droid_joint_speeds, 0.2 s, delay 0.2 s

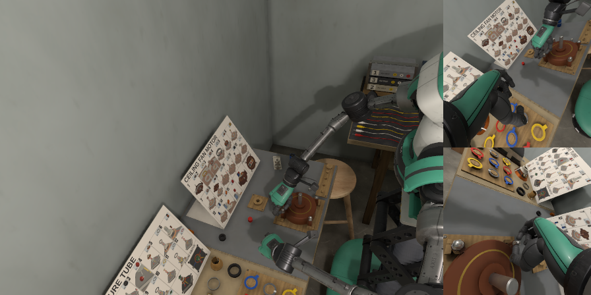R joints 60 19 -92 77 59 -36 5, 463 72 58, -1 -1 -100, 50 86 -1, 6, tips 18 32 106, 18 62 108, 6 44 67, -10 41 59, -22 40 53. L joints 73 88 -95 110 107 -36 -25, 400 319 188, -11 -14 -98, -82 58 1, 31, tips 16 -15 107, 16 -78 108, 6 -44 75, -10 -40 66, -22 -39 59. Torso joints 359. Base. Camera 238 836 1235, 37 -62 -70, -91 -39 -13

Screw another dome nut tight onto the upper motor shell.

[-0.10, -0.33, 0.37, -0.72, 0.98, -0.72, -2.09, 1.00, 0.000, 0.018, 0.001, 0.000, -0.022, -0.002, 0.000, -0.002, 0.005, 0.000, 0.003, 0.009, 0.004, -0.004, 0.026, 0.00, 0.00, 0.00, 0.00, 0.00, 0.00, 0.00, 0.67, 0.000, 0.000, 0.000, 0.000, 0.000, 0.000, 0.000, 0.000, 0.000, 0.000, 0.000, 0.000, 0.000, 0.000, 0.000, 0.000, 0.000, 0.000, 0.00]
